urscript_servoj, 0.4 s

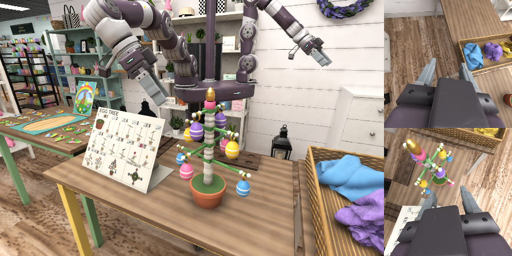R joints 36 60 -7 47 -149 -91 68, 549 -403 1165, 17 51 -84, 96 -28 2, 60. L joints 48 -5 -7 145 -96 -18 80, 352 411 1224, 68 30 -67, 41 -91 1, 60. Torso joints 790. Base. Camera 1042 -483 1269, -88 29 -36, 32 95 -1
servoj([0.6288, 1.0388, -0.1295, 0.8215, -2.6048, -1.5965, 1.1796]) # right
rq_move(91) # right
servoj([0.8415, -0.0823, -0.1289, 2.5325, -1.6698, -0.3138, 1.3885]) # left
rq_move(93) # left
set_torso([0.790])
set_base([0.000, 0.000, 0.0000])

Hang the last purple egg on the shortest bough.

halt
